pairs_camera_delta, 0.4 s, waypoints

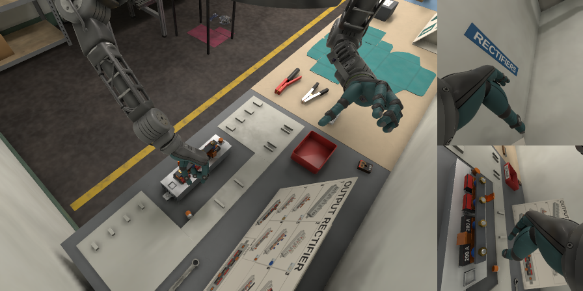R -69 106 803, 3 89 46, 99 -8 10, 14, tips 15 26 125, 15 67 126, 6 43 74, -10 40 66. L 242 -50 487, -67 67 -32, -43 0 90, 96, tips 15 12 123, 21 -106 124, 4 -106 125, -13 -107 122. Base. Camera 805, 3 -58 -81

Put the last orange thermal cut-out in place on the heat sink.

R: position x=-39 y=+72 z=-16 rotation rx=-9.8 ry=-9.3 rz=-17.8 thumb thumb_x=+0 thumb_y=+0 thumb_z=+0 index index_x=+0 index_y=+0 index_z=+0 middle middle_x=+0 middle_y=+0 middle_z=+0 ring ring_x=+0 ring_y=+0 ring_z=+0 | L: position x=+0 y=+0 z=+0 middle middle_x=+0 middle_y=+0 middle_z=+0 | base forward=+0 left=+0 turn_left=+0.0
